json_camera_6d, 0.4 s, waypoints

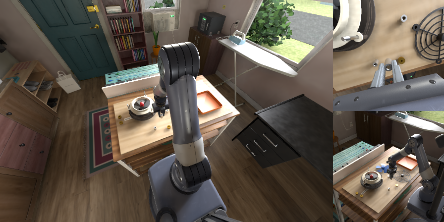R -37 28 807, 0 62 78, 94 -26 21, 19. Base. Head -22 52. Camera 797, 0 -62 -79
{"arm": {"position": [-0.037, 0.028, 0.807], "rotation": [-0.333, -0.741, 0.583, 0.943, -0.259, 0.210], "gripper": 0.019}, "base": [0.000, 0.000, 0.000], "head": [-0.383, 0.907]}

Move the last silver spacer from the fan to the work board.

{"arm": {"position": [-0.037, 0.074, 0.865], "rotation": [-0.334, -0.742, 0.581, 0.943, -0.259, 0.210], "gripper": 0.015}, "base": [0.000, 0.000, 0.000], "head": [-0.380, 0.904]}
